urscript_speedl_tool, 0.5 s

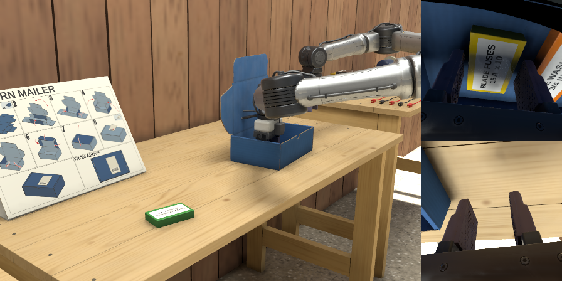R 347 327 1639, 0 100 0, 55 0 83, 40. L 179 424 1428, 0 100 1, 55 -1 83, 60. Camera 451, 0 26 96, 100 0 0

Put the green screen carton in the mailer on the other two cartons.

speedl(in_tool([0.000, 0.000, 0.000, 0.00, 0.00, 0.00]), a=5) # right
rq_move(146) # right
speedl(in_tool([-0.002, -0.027, -0.165, 0.01, 0.00, -0.08]), a=5) # left
rq_move(44) # left
